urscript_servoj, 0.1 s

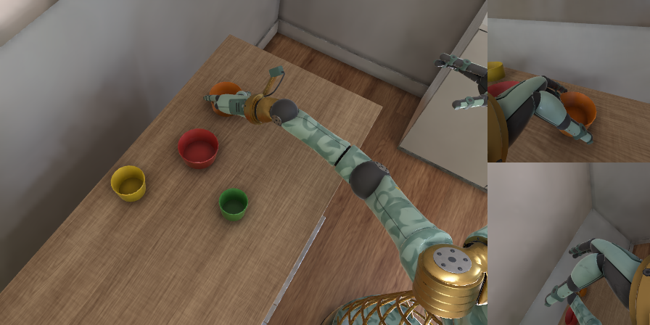R joints 141 17 70 141 19 74 48, 346 85 1183, 30 94 14, 95 -29 -11, 81, tips 13 -10 103, 18 89 104, 3 90 105. L joints 62 -5 -124 52 -54 37 -112, 611 384 892, 74 -7 -67, -9 -100 0, 61, tips 13 11 103, 13 -89 104, 5 -36 62. Torso joints 661. Camera 8 517 1682, 47 -14 -87, -23 -97 3
servoj([2.4667, 0.2910, 1.2157, 2.4583, 0.3312, 1.2928, 0.8452]) # right
rq_move(0) # right
set_thumb([0.013, -0.010, 0.103]) # right
set_index([0.018, 0.089, 0.104]) # right
set_middle([0.003, 0.090, 0.105]) # right
servoj([1.0836, -0.0830, -2.1720, 0.9035, -0.9441, 0.6422, -1.9567]) # left
rq_move(63) # left
set_thumb([0.013, 0.011, 0.103]) # left
set_index([0.013, -0.089, 0.104]) # left
set_middle([0.005, -0.036, 0.062]) # left
set_torso([0.661])

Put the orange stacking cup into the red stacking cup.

servoj([1.0838, -0.0817, -2.1722, 0.9007, -0.9451, 0.6414, -1.9551]) # left
rq_move(70) # left
set_thumb([0.013, 0.009, 0.104]) # left
set_index([0.013, -0.087, 0.105]) # left
